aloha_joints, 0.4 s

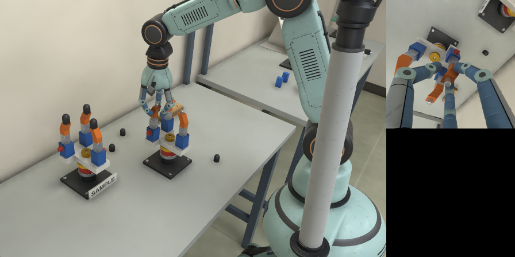R joints -14 15 100 -3 57 17, 448 112 1015, 0 -1 -100, 100 -1 0, 24, tips 0 -26 147, 15 6 149, -16 7 149. Torso joints 253. Base. Camera -138 848 1609, 43 -70 -57, -81 -58 11
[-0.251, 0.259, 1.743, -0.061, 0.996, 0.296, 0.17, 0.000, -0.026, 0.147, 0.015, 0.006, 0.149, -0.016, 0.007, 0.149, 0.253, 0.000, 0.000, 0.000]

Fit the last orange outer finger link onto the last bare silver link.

[-0.251, 0.269, 1.756, -0.061, 0.974, 0.297, 0.06, 0.000, -0.026, 0.146, 0.007, 0.005, 0.146, -0.008, 0.005, 0.146, 0.253, 0.000, 0.000, 0.000]
